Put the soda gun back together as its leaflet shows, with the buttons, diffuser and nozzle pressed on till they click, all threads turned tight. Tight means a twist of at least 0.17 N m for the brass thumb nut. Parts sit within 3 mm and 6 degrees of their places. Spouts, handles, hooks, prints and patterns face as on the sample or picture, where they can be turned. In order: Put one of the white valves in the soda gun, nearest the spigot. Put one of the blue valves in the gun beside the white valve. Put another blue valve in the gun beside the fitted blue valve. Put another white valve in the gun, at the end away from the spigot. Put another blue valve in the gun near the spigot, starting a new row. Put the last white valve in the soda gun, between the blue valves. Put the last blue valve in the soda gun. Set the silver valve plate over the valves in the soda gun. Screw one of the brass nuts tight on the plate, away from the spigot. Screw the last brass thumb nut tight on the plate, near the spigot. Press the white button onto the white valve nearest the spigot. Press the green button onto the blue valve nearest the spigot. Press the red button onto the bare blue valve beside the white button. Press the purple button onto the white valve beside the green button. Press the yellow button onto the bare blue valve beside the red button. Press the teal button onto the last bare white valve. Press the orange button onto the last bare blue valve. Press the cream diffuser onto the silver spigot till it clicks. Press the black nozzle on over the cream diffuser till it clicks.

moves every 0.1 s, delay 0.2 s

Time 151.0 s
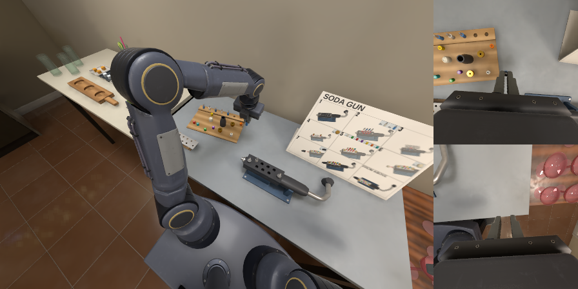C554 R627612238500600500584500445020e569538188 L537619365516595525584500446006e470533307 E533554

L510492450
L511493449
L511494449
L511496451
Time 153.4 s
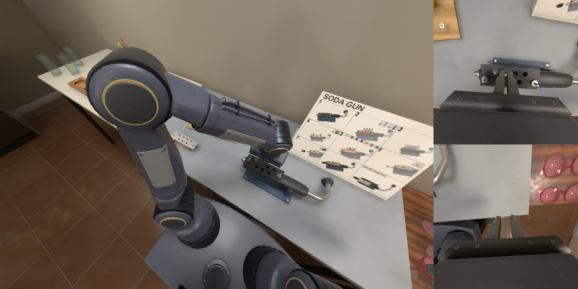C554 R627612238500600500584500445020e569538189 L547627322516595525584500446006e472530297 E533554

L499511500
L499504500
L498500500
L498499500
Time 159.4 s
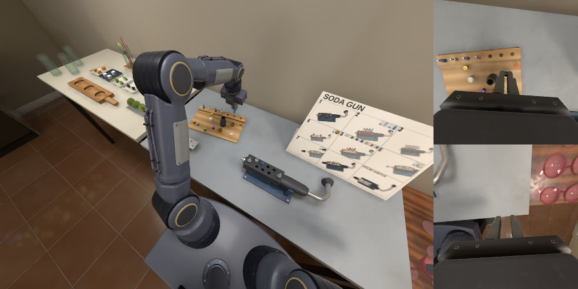C554 R627612238500600500584500445020e569538188 L526622392516595525584500446006e473538318 E533554

L517493452
L518493451
L517493451
L517493451
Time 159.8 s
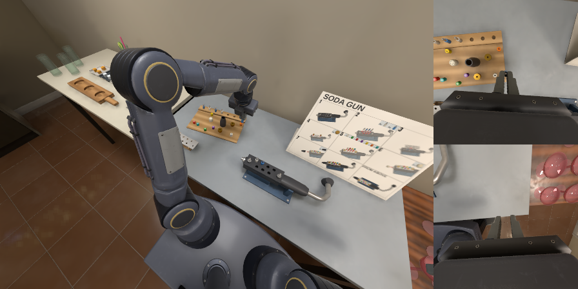C554 R627612238500600500584500445020e569538188 L533620371516595525584500446006e469533309 E533554

L517492452
L517493452
L517493452
L517494451
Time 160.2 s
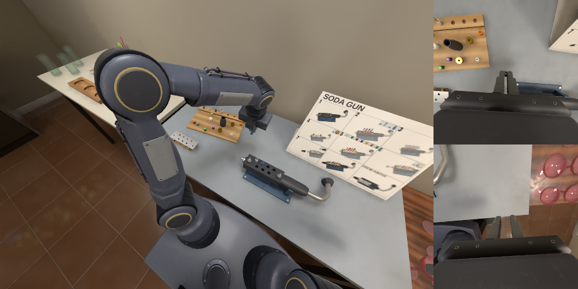C554 R627612238500600500584500445020e569538188 L541617350516595525584500446006e467531302 E533554

L517495452
L517497453
L516501455
L511509465
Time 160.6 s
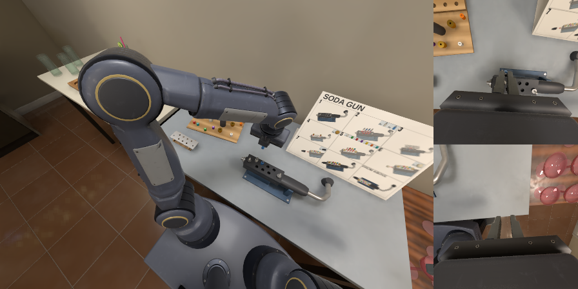C554 R627612238500600500584500445020e569538188 L549615328516595525584500446006e468530298 E533554

L506519480e514499494
L502522493
L499516499
L498509500500500500500
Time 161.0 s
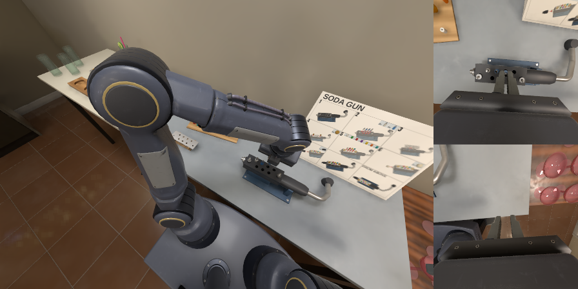C554 R627612238500600500584500445020e569538189 L553621318516596525584500445006e474530296 E533554

L499503500
hold
hold
hold
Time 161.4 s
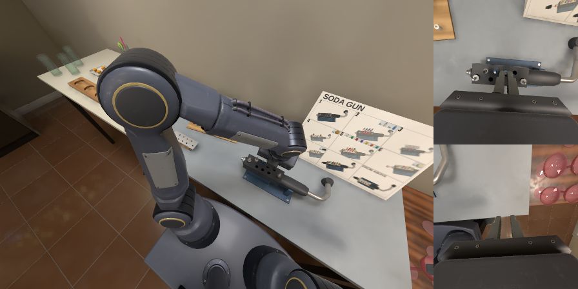C554 R627612238500600500584500445020e569538188 L553624318516596525584500446006e475530296 E533554

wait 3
L498503500
L498507500
L498508500
L499508500
L499509500
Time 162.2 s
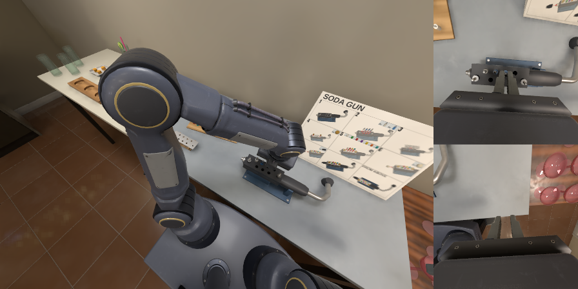C554 R627612238500600500584500445020e569538188 L552626319516596525584500445006e476530296 E533554

L499511500
L499512500
L499511500
L499504500
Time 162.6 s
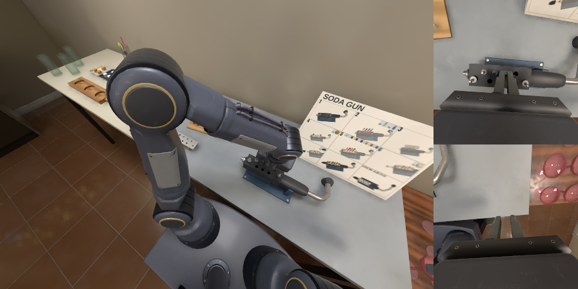C554 R628612238500600500584500445020e569538189 L553629319516595525584500445006e478530296 E533554

L498501500
L498500500
hold
hold
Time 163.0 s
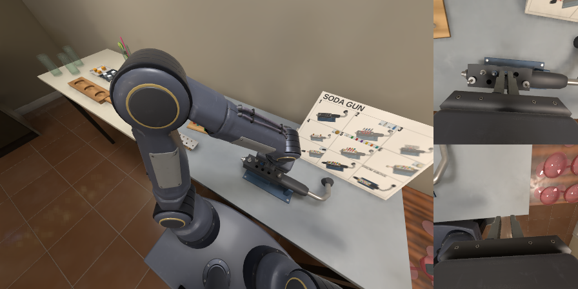C554 R627612238500600500584500445020e569538189 L552630318517595525584500445006e478530296 E533554

L498500500500500501513
hold
hold
L498500500500500500500
hold
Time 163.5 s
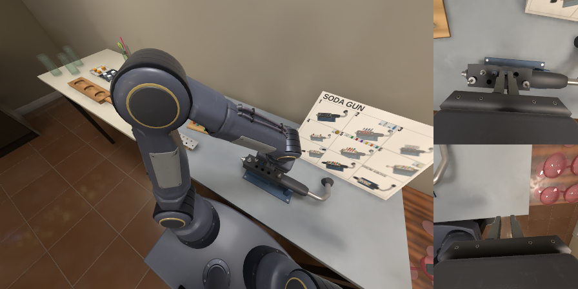C554 R627612238500600500584500445020e568538189 L552630318516596525584500445006e478530296 E533554

hold
L500495500
L500487500
L497479505
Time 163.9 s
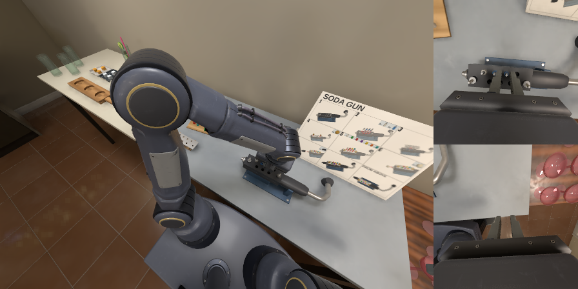C554 R627612238500600500584500445020e569538188 L552630319516596525584500445019e478530296 E533554

L492473514
L486479526
L480493539
L476503547
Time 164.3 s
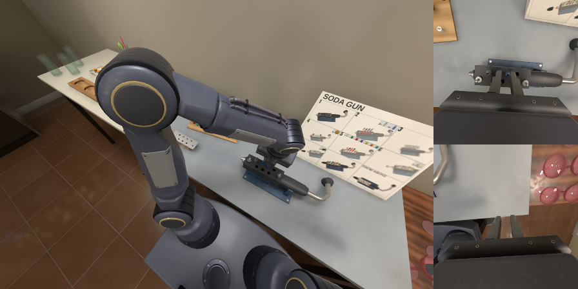C554 R627612238500600500584500445020e569538189 L550621323516596525584500445019e471530297 E533554

L476506548
L475506549
L475506549
L476506547
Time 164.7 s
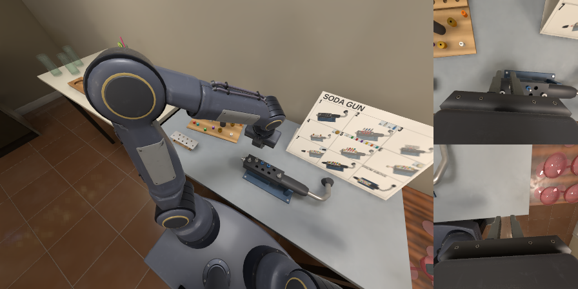C554 R627612238500600500584500445020e569538188 L541622343516596524584500445019e467531302 E533554

L476506547
L476505547
L476505548
L476506547
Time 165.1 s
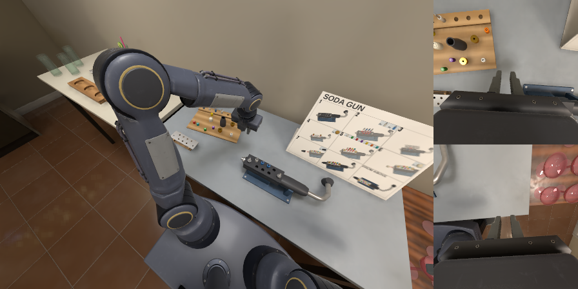C554 R627612238500600500584500445020e569538188 L531625364516596524584500445019e467533307 E533554

L476506547
L477505547
L476505548
L476505548
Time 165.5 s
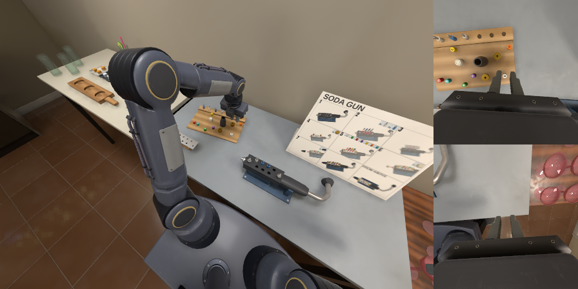C554 R627612238500600500584500445020e569538188 L521627385516596524584500445019e469537316 E533554

L476505547
L479510544
L485517538
L492524528
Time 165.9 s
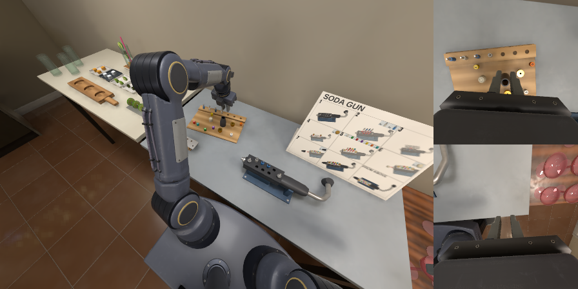C554 R627612238500600500584500445020e569538188 L511630406516596524584500445019e471544328 E533554

L499527515
L501525507
L501517502
L500510499
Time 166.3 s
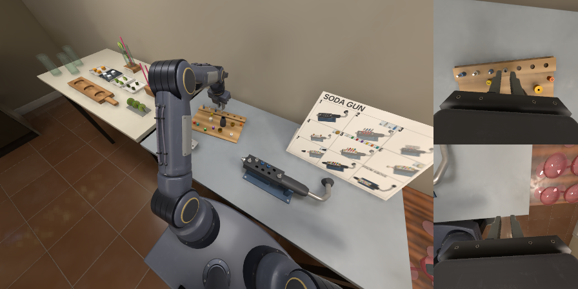C554 R627612238500600500584500445020e569538188 L508641417516596524584500445019e474552337 E533554

hold
hold
hold
hold
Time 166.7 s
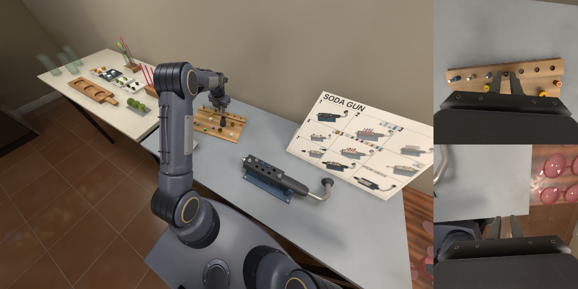C554 R627612238500600500584500445020e569538188 L508645417516596525584500445019e474552338 E533554

hold
hold
L500499500500500500481
hold
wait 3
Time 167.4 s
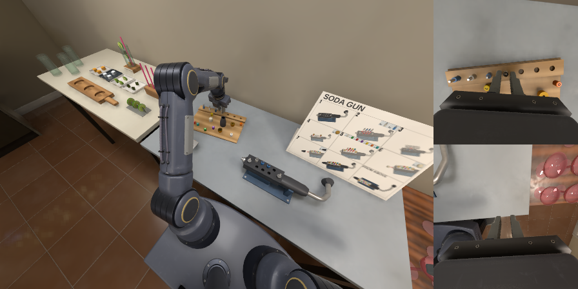C554 R627612238500600500584500445020e569538188 L508645418516596525584500445019e474553338 E533554

hold
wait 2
L499495499
L499488499
L501476496
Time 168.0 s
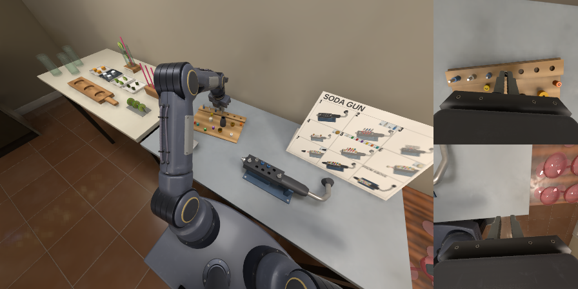C554 R627612238500600500584500445020e569538188 L508645417516596525584500445006e474552338 E533554

L503464491
L508459483
L513463472
L518473462
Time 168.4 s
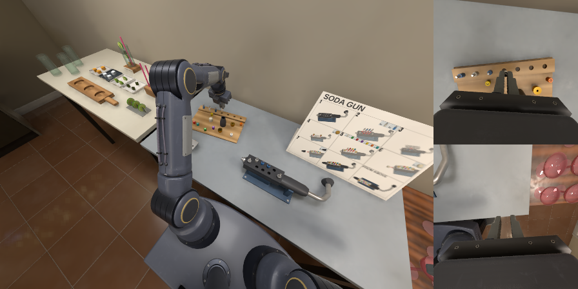C554 R627612238500600500584500445020e569538188 L509633415516596525584500445006e473547331 E533554

L520484457
L521491455
L522493453
L522493452
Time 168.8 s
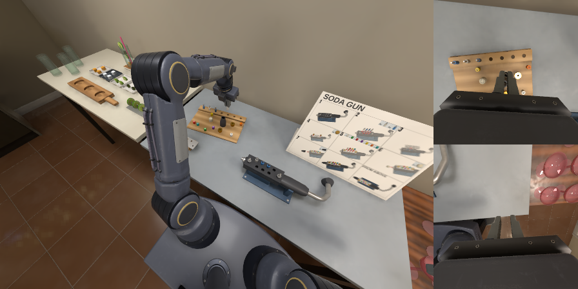C554 R627612238500600500584500445020e569538188 L517623399516595525584501445006e471538319 E533554

L521494454
L522494453
L522494453
L522493452
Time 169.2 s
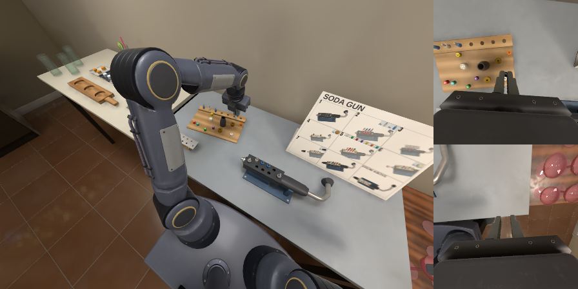C554 R627612238500600500584500445020e569538188 L527621378516595525584501445006e468534310 E533554

L522493453
L522494453
L522494453
L522494453
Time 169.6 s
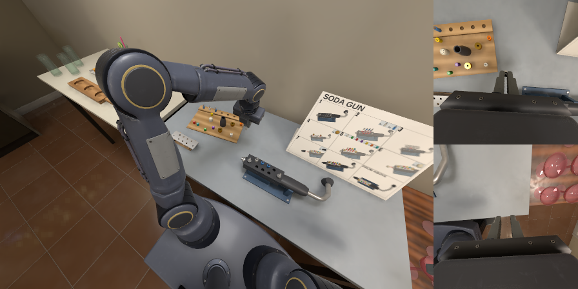C554 R627612238500600500584500445020e569538188 L537618358516595525584500445006e467532304 E533554

L522494453
L522495453
L522496453
L521498455
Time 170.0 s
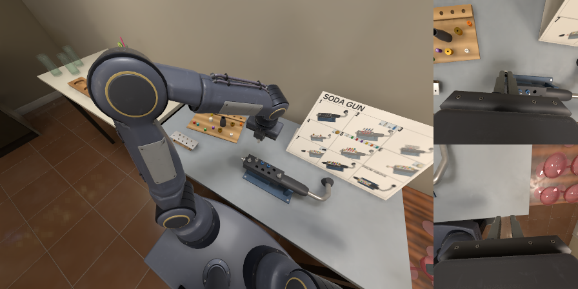C554 R627612238500600500584500445020e569538188 L547615337516596525584500445006e469531300 E533554

L520500457
L516508465
L508519481e516500493
L502522493
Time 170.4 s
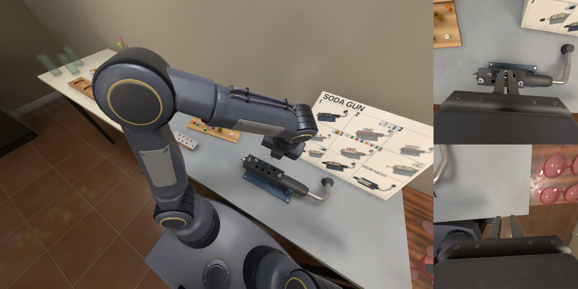C554 R627612238500600500584500445020e569538189 L556615318516596525584501445006e476530296 E533554

L500516498
L499510500
hold
hold
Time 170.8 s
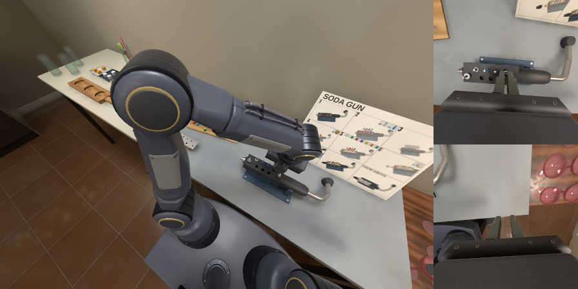C554 R627612238500600500584500445020e569538188 L558623315516596525584500445006e480530295 E533554

L498499500
hold
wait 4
L499503500
L499506501
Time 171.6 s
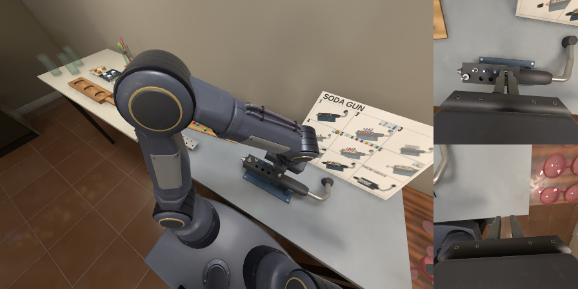C554 R627612238500600500584500445020e569538189 L558624315516596525584500445006e480530295 E533554

L499507501
L499508500
L499509500
L499511500
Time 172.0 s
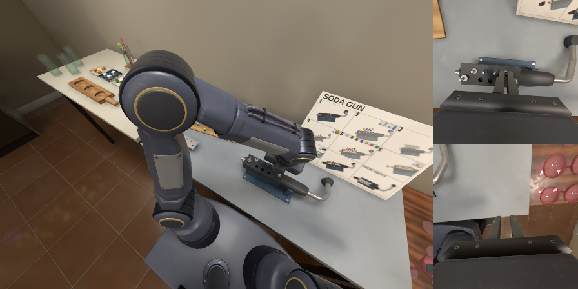C554 R627612238500600500584500445020e569538189 L558627315516596525584500445006e482531295 E533554

L499512500
L499511500
L499504500
L498500500
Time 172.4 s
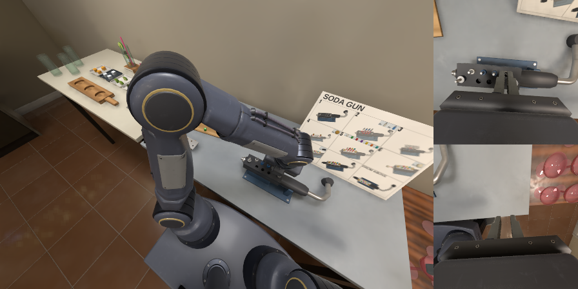C554 R628612238500600500584500445020e569538189 L558630315516595525584500445006e483531295 E533554

L498499500
hold
hold
L499499500500500500513
hold
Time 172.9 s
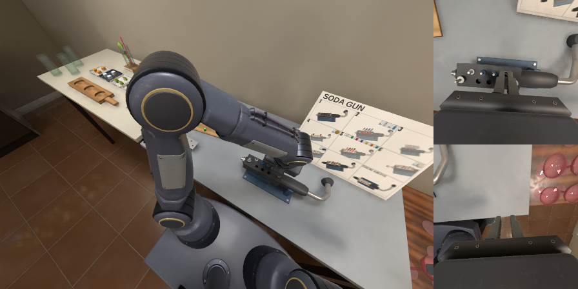C554 R627612238500600500584500445020e568538188 L558630315516596525584500445006e483531295 E533554

hold
hold
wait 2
L499495500
L499487500
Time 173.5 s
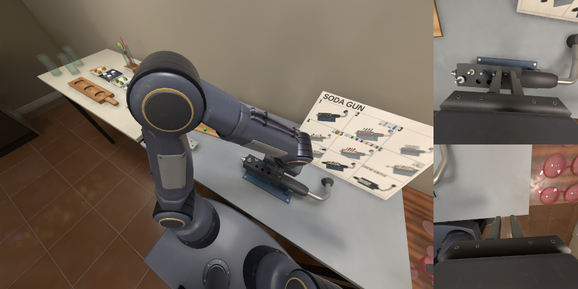C554 R627612238500600500584500445020e569538188 L558629315516596525584500445019e483531295 E533554

L495479504
L490474513
L483479526
L477493538
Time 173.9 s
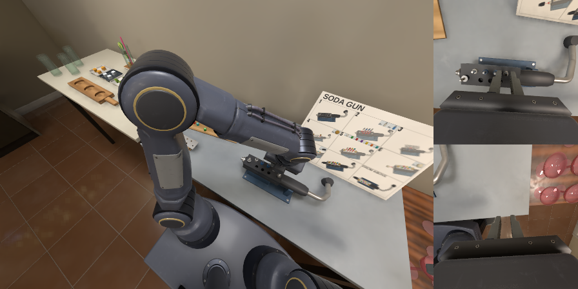C554 R627612238500600500584500445020e568538189 L557623317516596525584500445019e477530296 E533554

L473503544
L471506547
L471505547
L471505547
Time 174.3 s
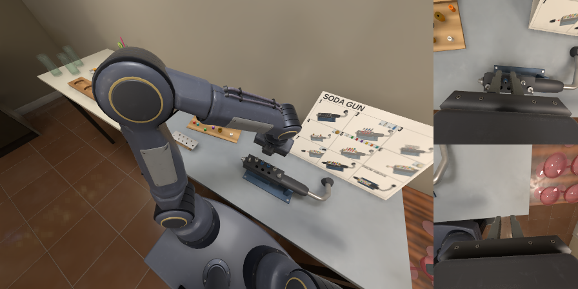C554 R627612238500600500584500445020e569538188 L547620333516596524584500445019e469531300 E533554

L471505546
L471506546
L472505545
L472505546
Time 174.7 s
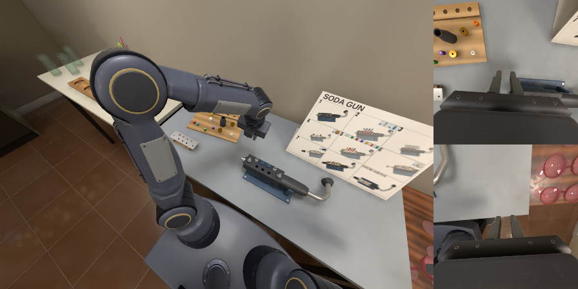C554 R627612238500600500584500445020e569538188 L535623354516596524584500445019e466532304 E533554

L472505547
L472505546
L471505546
L471505546
